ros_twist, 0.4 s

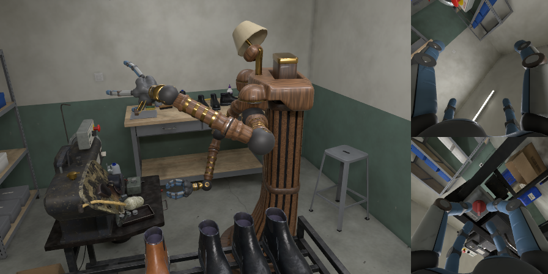R 657 -128 644, 97 25 1, -25 97 0, 54, tips 0 -37 179, 36 0 179, 0 37 179, -36 0 178. L 661 440 1524, 75 -66 0, 66 75 -4, 195, tips 0 110 179, 110 0 179, 0 -110 179, -110 0 179. Base. Camera 207 1886 1823, 8 -93 -36, -100 -7 -4

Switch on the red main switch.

right_twist: {linear: {x: 0.050, y: 0.013, z: 0.000}, angular: {x: 0.00, y: 0.03, z: 0.00}}
right_gripper: {position: 0.045}
right_thumb: {thumb_x: 0.000, thumb_y: 0.011, thumb_z: 0.001}
right_index: {index_x: -0.011, index_y: 0.000, index_z: 0.001}
right_middle: {middle_x: 0.000, middle_y: -0.011, middle_z: 0.000}
right_ring: {ring_x: 0.010, ring_y: 0.000, ring_z: 0.000}
left_twist: {linear: {x: -0.001, y: -0.001, z: 0.001}, angular: {x: 0.00, y: 0.00, z: 0.00}}
left_gripper: {position: 0.195}
left_thumb: {thumb_x: 0.000, thumb_y: 0.000, thumb_z: 0.000}
left_index: {index_x: 0.000, index_y: 0.000, index_z: 0.000}
left_middle: {middle_x: 0.000, middle_y: 0.000, middle_z: 0.000}
left_ring: {ring_x: 0.000, ring_y: 0.000, ring_z: 0.000}
cmd_vel: {linear: {x: 0.000, y: 0.000}, angular: {z: 0.000}}
